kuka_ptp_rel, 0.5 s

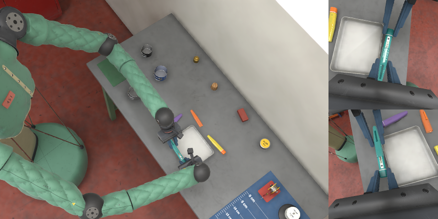R joints 57 17 -61 56 -95 90 -100, 898 -56 66, -34 40 -85, 76 65 0, 20. L joints 39 25 -53 91 -135 70 -1, 835 19 67, 31 -35 -89, -76 -65 -1, 21. Torso joints 893. Camera 794 -535 1949, -2 36 -93, 99 15 4

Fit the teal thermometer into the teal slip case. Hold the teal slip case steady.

R: PTP_REL {A1 -1.17, A2 0.20, A3 -0.48, A4 4.09, A5 -0.33, A6 -0.88, A7 3.47}
R: GRIP(0.0)
L: PTP_REL {A1 0.01, A2 -0.04, A3 -0.01, A4 -0.07, A5 0.00, A6 -0.02, A7 -0.01}
L: GRIP(0.0)
